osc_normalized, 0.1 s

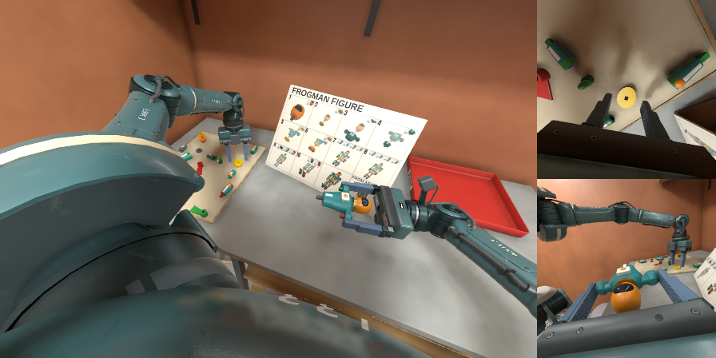R 424 158 158, -58 82 4, 82 58 1, 102. L 428 599 35, -8 -12 -99, 83 -55 0, 50. Base. Head 47 44. Camera 86 60 527, 49 53 -69, 73 -68 0

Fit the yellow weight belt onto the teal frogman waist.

[0.000, 0.000, 0.000, 0.000, 0.000, 0.000, -0.67, -0.006, 0.000, -0.016, 0.000, 0.000, 0.000, 0.09, 0.000, 0.000, 0.000, 0.000, 0.000]
